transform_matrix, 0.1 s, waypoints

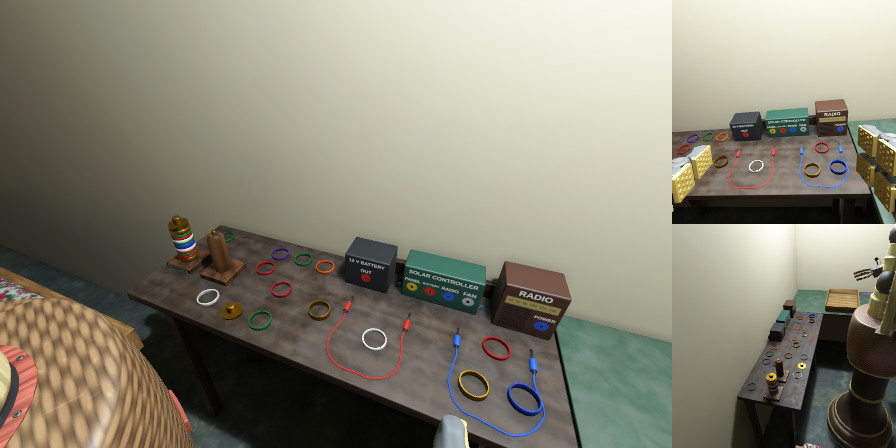R 329 -364 441, 83 45 -33, 44 -89 -10, 132. Camera 197 -314 630, 60 60 -53, 70 -71 -1
matrix: 0.336 0.441 0.832 0.329 0.062 -0.892 0.448 -0.364 0.940 -0.099 -0.327 0.441; gripper: 0.132

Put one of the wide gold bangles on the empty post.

matrix: 0.434 0.657 0.616 0.369 0.288 -0.749 0.597 -0.349 0.854 -0.081 -0.514 0.452; gripper: 0.092
